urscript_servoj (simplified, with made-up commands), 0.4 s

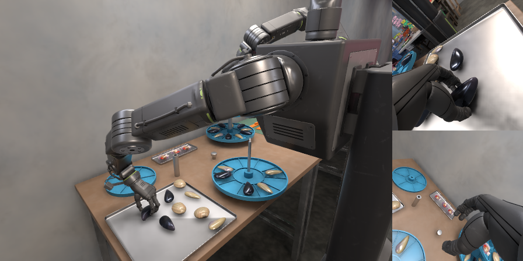R joints 141 47 -122 137 -99 63 -99, 413 -119 413, 0 0 -100, 98 17 0, 49, tips 13 9 104, 20 70 105, 5 70 105, -8 34 55, -18 33 50. L joints 69 33 -116 48 128 -79 -147, 457 287 21, 0 0 -100, 88 48 0, 35, tips 12 -14 105, 20 -61 105, 5 -63 105, -8 -34 55, -17 -32 50. Torso joints 854. Base. Camera -157 557 566, 71 -61 -35, -66 -75 -5
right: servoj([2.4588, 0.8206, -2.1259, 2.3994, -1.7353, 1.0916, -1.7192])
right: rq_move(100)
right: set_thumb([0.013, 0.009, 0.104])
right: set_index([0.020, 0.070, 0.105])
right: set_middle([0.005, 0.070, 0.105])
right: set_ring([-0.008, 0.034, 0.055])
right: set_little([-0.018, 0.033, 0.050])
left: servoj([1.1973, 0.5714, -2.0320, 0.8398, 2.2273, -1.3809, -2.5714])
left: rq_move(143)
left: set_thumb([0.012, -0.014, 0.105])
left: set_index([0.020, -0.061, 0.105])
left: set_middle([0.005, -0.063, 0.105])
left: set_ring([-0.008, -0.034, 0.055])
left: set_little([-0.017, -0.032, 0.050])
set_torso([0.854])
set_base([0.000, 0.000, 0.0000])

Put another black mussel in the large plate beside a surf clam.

right: rq_move(99)
left: servoj([1.2271, 0.6005, -2.0344, 0.9061, 2.2186, -1.3763, -2.5376])
left: rq_move(208)
left: set_thumb([0.013, -0.028, 0.102])
left: set_index([0.019, -0.056, 0.104])
left: set_middle([0.005, -0.056, 0.104])
left: set_ring([-0.009, -0.034, 0.053])
left: set_little([-0.017, -0.032, 0.048])
set_base([0.000, 0.000, 0.0001])
